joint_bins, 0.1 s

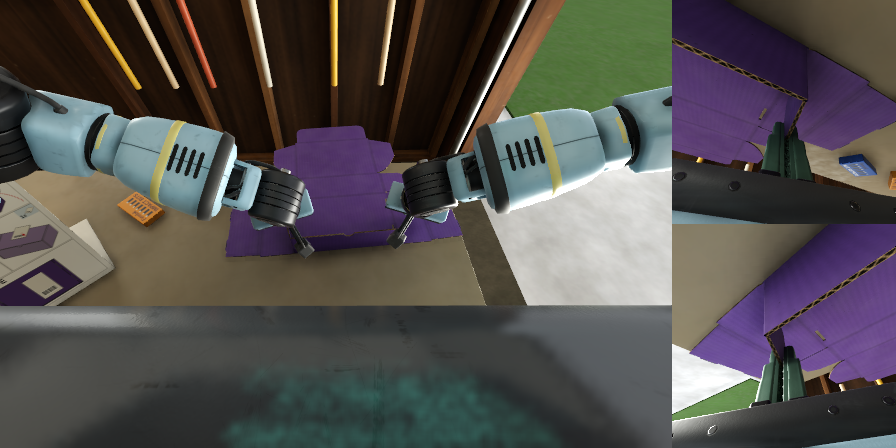R joints 115 30 -126 115 54 -67 -61, 483 -171 920, 47 -14 -87, 34 94 3, 2. L joints 111 23 -121 114 54 -75 -58, 467 117 922, 48 15 -87, -33 94 -2, 2. Torso joints 488. Base. Head 0 56. Camera 123 -1 1399, 56 0 -83, 0 -100 0

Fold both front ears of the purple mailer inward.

132 129 125 129 125 148 93 0 133 129 123 130 124 148 95 0 127 128 128 128 128 128
